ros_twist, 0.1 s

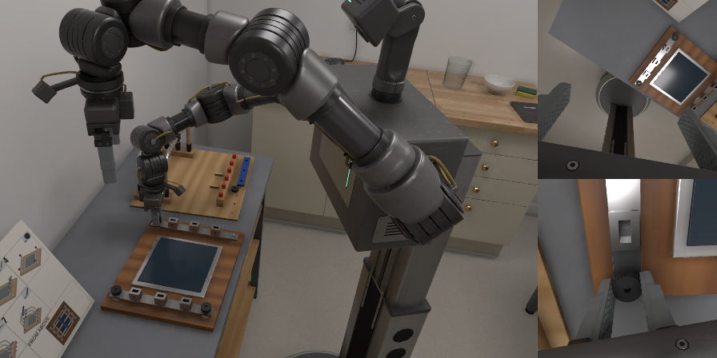R 543 -369 49, 0 0 -100, 20 98 0, 26. L 594 98 594, 0 0 -100, 0 -100 0, 110. Base. Camera 502 821 1054, -21 -79 -58, -98 21 7

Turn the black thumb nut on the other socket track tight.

right_twist: {linear: {x: 0.000, y: 0.000, z: 0.000}, angular: {x: 0.00, y: 0.00, z: 0.00}}
right_gripper: {position: 0.000}
left_twist: {linear: {x: 0.000, y: 0.000, z: 0.000}, angular: {x: 0.00, y: 0.00, z: 0.00}}
left_gripper: {position: 0.110}
cmd_vel: {linear: {x: 0.000, y: 0.000}, angular: {z: 0.00}}
